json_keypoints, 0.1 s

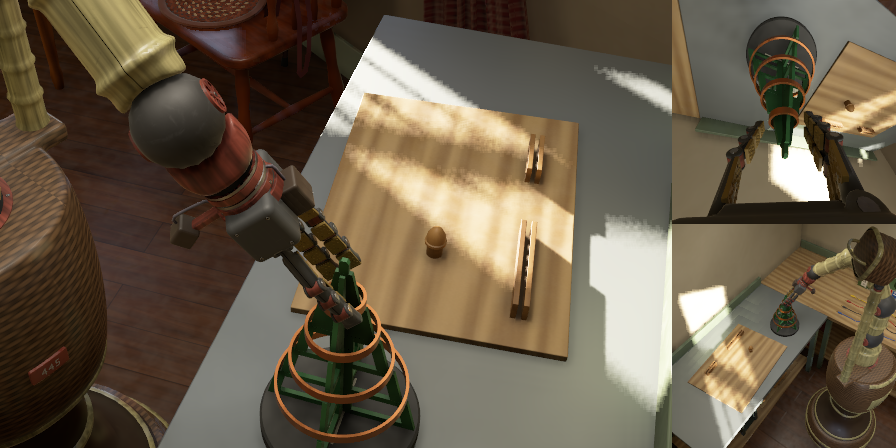R 564 176 248, 35 40 -85, -75 66 0, 64. Camera 969 -324 963, -46 55 -70, 76 65 1
{"arm": {"points": [521.9, 128.7, 350.0, 595.2, 148.5, 248.0, 532.2, 204.5, 248.3]}}

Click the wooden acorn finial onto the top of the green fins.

{"arm": {"points": [519.8, 126.2, 357.0, 593.2, 146.1, 255.0, 530.2, 202.0, 255.4]}}
